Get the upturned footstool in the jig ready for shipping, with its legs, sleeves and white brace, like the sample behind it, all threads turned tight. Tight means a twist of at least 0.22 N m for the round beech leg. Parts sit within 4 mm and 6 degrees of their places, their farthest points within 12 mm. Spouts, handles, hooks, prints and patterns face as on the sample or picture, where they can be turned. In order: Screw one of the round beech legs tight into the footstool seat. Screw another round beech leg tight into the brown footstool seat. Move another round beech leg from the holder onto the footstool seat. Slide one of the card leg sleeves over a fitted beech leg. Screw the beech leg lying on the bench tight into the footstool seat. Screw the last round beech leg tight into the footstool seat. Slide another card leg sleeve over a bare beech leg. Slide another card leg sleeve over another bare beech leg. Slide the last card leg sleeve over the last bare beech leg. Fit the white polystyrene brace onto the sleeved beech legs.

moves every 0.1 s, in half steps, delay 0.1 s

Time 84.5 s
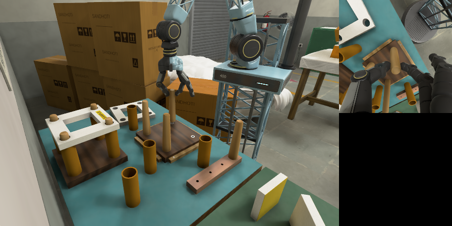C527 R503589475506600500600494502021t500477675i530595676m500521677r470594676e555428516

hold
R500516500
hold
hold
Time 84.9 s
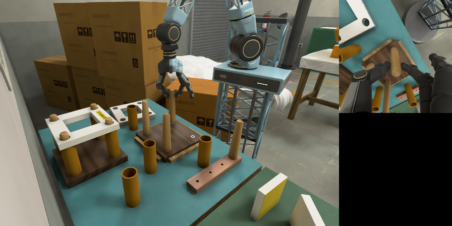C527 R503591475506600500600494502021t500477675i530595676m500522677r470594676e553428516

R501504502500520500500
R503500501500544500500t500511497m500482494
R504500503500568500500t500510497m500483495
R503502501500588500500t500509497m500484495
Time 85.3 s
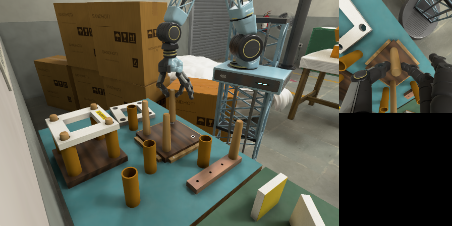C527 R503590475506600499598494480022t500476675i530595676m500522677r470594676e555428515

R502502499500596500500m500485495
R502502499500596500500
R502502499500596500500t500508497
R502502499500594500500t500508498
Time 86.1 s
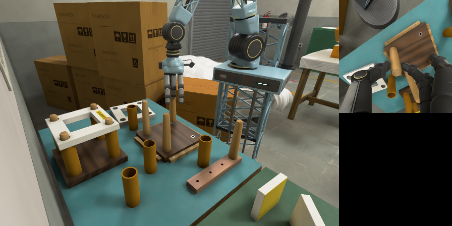C527 R504590475500600494499494400022t500476675i530595676m500522678r470594676e562426509

R502504499498584501500
R499502498498582501500
R499502498500580500500
R499504498500582500500
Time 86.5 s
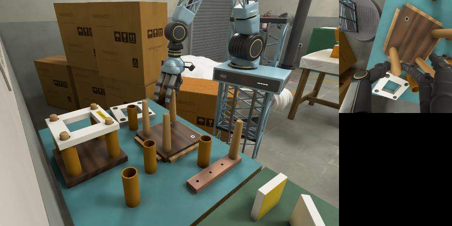C527 R503590475496600495435494424022t500476675i530595676m500522678r470594676e566426504

R501504497500582500500
R502502499500582500500m500485495
R500504500500582500500
R499504498500582500500
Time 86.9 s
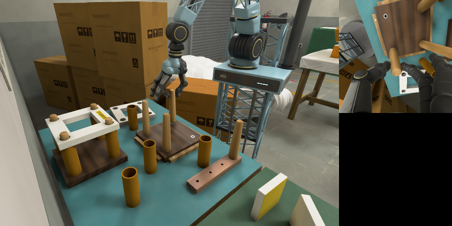C527 R503590475494600498406494468022t500476675i530595676m500522678r470594676e568426500

R499504498500582500500
R499504498500584500500
R500504500500584500500
R500504500500586500500
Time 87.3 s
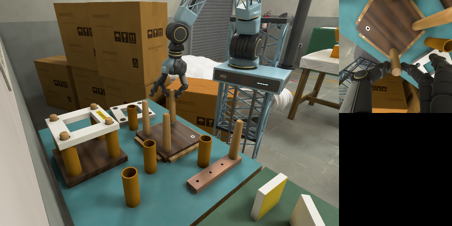C527 R503590475494600502407494536022t500476675i530595676m500522678r470594676e571427492

R499504498500590500500
R497504499500594500500
R500504500500596500500
R498504501500600500500
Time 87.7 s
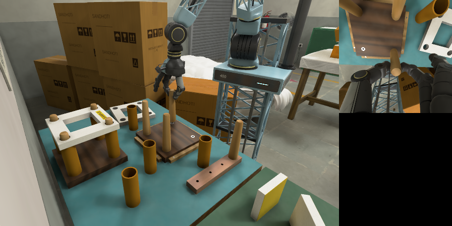C527 R503590475497600505451494587022t500476675i530595676m500522677r470594676e573429484

R500504500500602500500
R498504501500604500500
R500504500500606500500
R500504500500604500500
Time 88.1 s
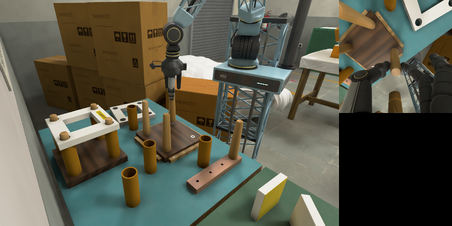C527 R503590475500600506517494598022t500476675i530595676m500522677r470594676e575431477

R500504500500588500500
R500504500499566498500t500506498m500489497
R500504500499534498500t500502499m500496499
R500504500500506500500t500499500m500500501
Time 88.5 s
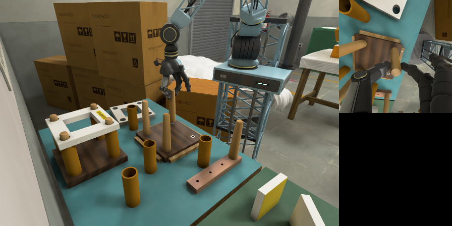C527 R503590475504600504568494573023t500476675i530595676m500522677r470594676e577435469

R502504499500486500500m500501500
R502504499500472500500t500499500
R500502500500442500500t500499500m500501499
R502500499500410500500t500497500m500502500
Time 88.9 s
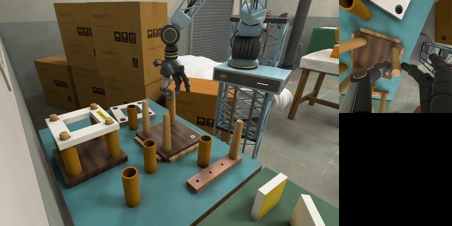C527 R503591475503600505550494587026t500474676i530595676m500524678r470594676e576434471

R503498501500398500500t500494500i500508496m500506500r500509496
R501498502500396500500t500495500i500517491r500517491
R500500500500398500500i500517490r500517490
R500500500500400500500i500516489r500516489
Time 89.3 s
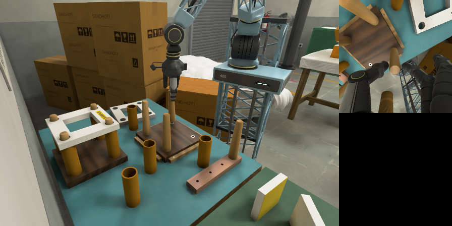C527 R503591475499600506484494598036t500469676i530606670m500529678r470606671e574431478

R500500500500404500500i500514490r500514489
R500500500500408500500r500511492
R503500501500410500500i500506495r500507495
R501500502498412501500
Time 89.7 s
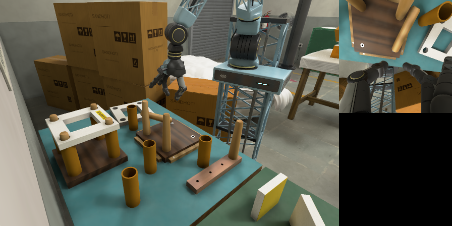C527 R503591475495600504423493563038t500468676i530623659m500529678r470623658e572428487

R501498502498412501500i500502498r500501499
R500498500500414500500i500504496
R500500500500418500500
R500500500500420500500
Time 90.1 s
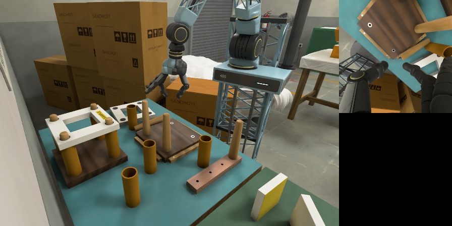C527 R503591475493600500400493502038t500468676i530622659m500529678r470625657e570426495

R499500503500420500500i500504496
R499500503500420500500i500503497
R500500500499420498500
R500500500499420498500
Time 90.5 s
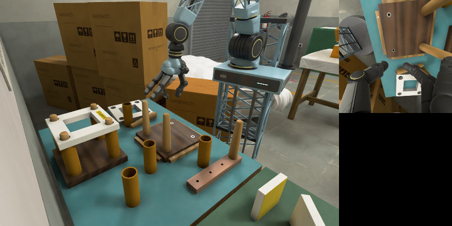C527 R503591475494600497417493445038t500468676i530622660m500529678r470625657e567426501

R500500500500420500500
R500500500500420500500
R500500500500418500500i500503497
R498500501500418500500
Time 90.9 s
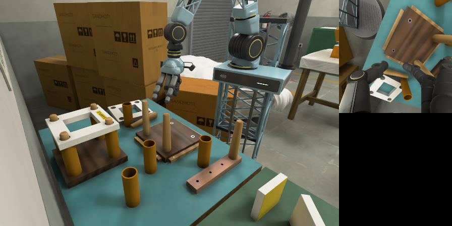C527 R503591475498600494464494407038t500468676i530621660m500529678r470625657e564426506

R498500501500416500500
R500500500500414500500i500503497
R500500500500412500500
R500500500500410500500
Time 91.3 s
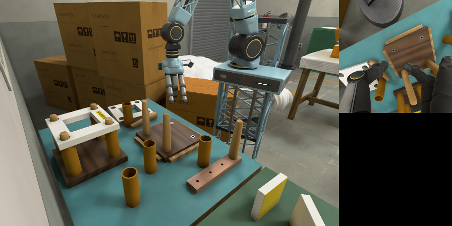C527 R503591475501600494527494404038t500468676i530620661m500529678r470625657e560426510

R498500501500408500500i500503497
R498500501500412500500t500502500i500506495m500498500
R500500500500430500500t500505500m500495500
R500500500500452500500t500509500m500492500
